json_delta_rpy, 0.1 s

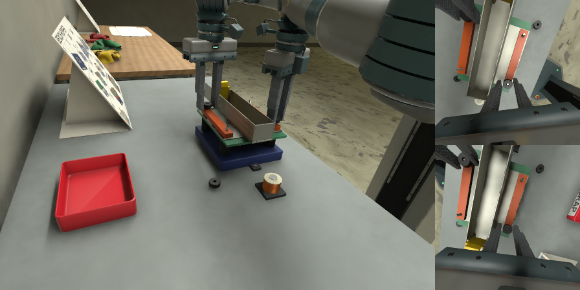R 635 -80 913, 0 0 -100, 93 37 0, 33. L 473 15 914, 0 0 -100, -78 -63 0, 33. Base. Camera 736 568 1175, -18 -84 -51, -98 17 7

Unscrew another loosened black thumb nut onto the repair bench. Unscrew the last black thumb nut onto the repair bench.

{"right": {"position": {"x": 0.0, "y": -0.4, "z": 0.0}, "rotation": {"roll": 0.0, "pitch": 0.1, "yaw": -11.9}}, "left": {"rotation": {"roll": 0.0, "pitch": 0.0, "yaw": -12.6}}}
